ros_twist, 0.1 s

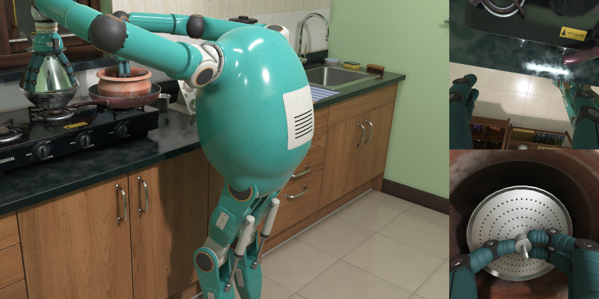R 469 113 198, -9 7 -99, -78 61 11, 13, tips 0 -18 130, 12 12 131, -12 11 131. L 353 509 298, 0 0 -100, 0 -100 0, 126, tips 0 75 145, 12 -74 147, -12 -74 147. Base. Camera -912 1399 661, 54 -76 -36, -81 -59 3

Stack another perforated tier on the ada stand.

right_twist: {linear: {x: 0.003, y: 0.004, z: -0.024}, angular: {x: 0.00, y: 0.00, z: 0.00}}
right_gripper: {position: 0.000}
right_thumb: {thumb_x: 0.000, thumb_y: 0.000, thumb_z: 0.000}
right_index: {index_x: 0.000, index_y: 0.000, index_z: 0.000}
right_middle: {middle_x: 0.000, middle_y: 0.000, middle_z: 0.000}
left_twist: {linear: {x: 0.000, y: 0.000, z: 0.000}, angular: {x: 0.00, y: 0.00, z: 0.00}}
left_gripper: {position: 0.126}
left_thumb: {thumb_x: 0.000, thumb_y: 0.000, thumb_z: 0.000}
left_index: {index_x: 0.000, index_y: 0.000, index_z: 0.000}
left_middle: {middle_x: 0.000, middle_y: 0.000, middle_z: 0.000}
cmd_vel: {linear: {x: 0.000, y: 0.000}, angular: {z: 0.00}}
